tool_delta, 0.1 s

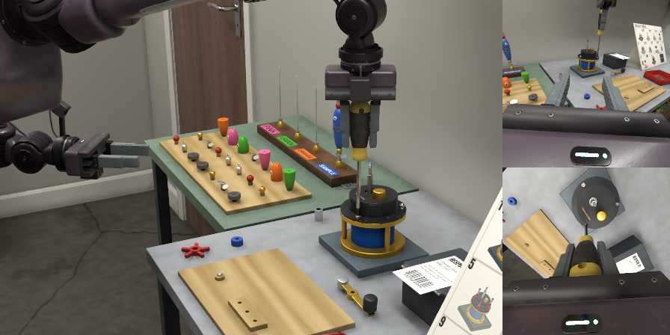R 161 462 1297, 0 100 0, 99 0 -11, 33. L -228 531 1443, 98 0 -20, -20 0 -98, 49. Base. Camera 693, -1 36 93, 100 4 0

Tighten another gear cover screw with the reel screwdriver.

R500499503499500515467 L500500500 B500500500
